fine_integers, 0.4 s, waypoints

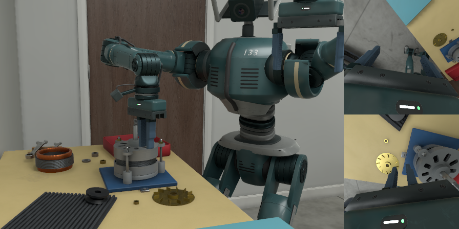R 482 -53 137, 2 0 -100, -17 -99 -1, 23. L 455 352 356, 0 0 -100, 0 -100 0, 110. Base. Camera 1206 612 381, -77 -61 -17, -62 78 1
48191,-5315,13733,-31237,2696,-269,2300,45499,35212,35614,31404,16,-4,11000,0,0,0

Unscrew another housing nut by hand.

39775,-9095,15963,-29862,9675,-137,2300,45495,35221,35618,31411,17,4,11000,-10,6,-1
